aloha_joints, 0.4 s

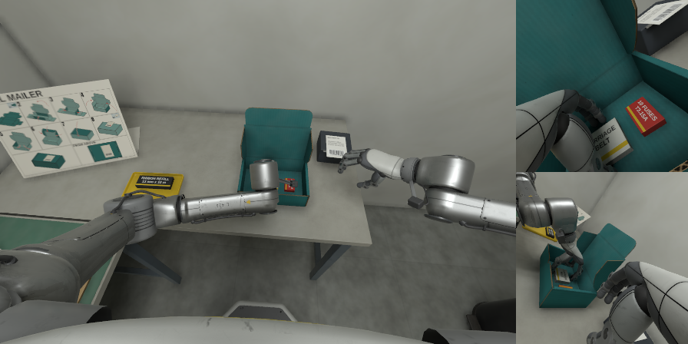R joints 31 80 -68 121 29 -6 35, 537 -261 153, 22 26 -94, 60 73 34, 54, tips 13 16 134, 25 86 135, 7 86 135, -11 86 132. L joints 39 20 -71 95 5 -79 81, 589 -11 19, 0 0 -100, -100 2 0, 72, tips 12 -8 134, 26 -94 136, 6 -98 135, -11 -43 71. Torso joints 819. Base. Head 3 53. Camera 129 2 709, 59 4 -80, 6 -100 0
[0.673, 0.346, -1.242, 1.654, 0.091, -1.377, 1.408, 0.69, 0.012, -0.008, 0.134, 0.026, -0.094, 0.136, 0.006, -0.098, 0.135, -0.011, -0.043, 0.071, 0.543, 1.394, -1.190, 2.119, 0.502, -0.111, 0.607, 0.52, 0.013, 0.016, 0.134, 0.025, 0.086, 0.135, 0.007, 0.086, 0.135, -0.011, 0.086, 0.132, 0.819, 0.000, 0.000, 0.000, 0.058, 0.931]

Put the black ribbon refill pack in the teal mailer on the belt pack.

[0.677, 0.349, -1.235, 1.672, 0.098, -1.394, 1.403, 0.68, 0.012, -0.008, 0.134, 0.026, -0.095, 0.135, 0.006, -0.095, 0.135, -0.011, -0.043, 0.071, 0.542, 1.393, -1.190, 2.119, 0.501, -0.111, 0.607, 0.52, 0.013, 0.016, 0.134, 0.025, 0.086, 0.135, 0.007, 0.086, 0.135, -0.011, 0.086, 0.132, 0.819, 0.000, 0.000, 0.000, 0.060, 0.931]
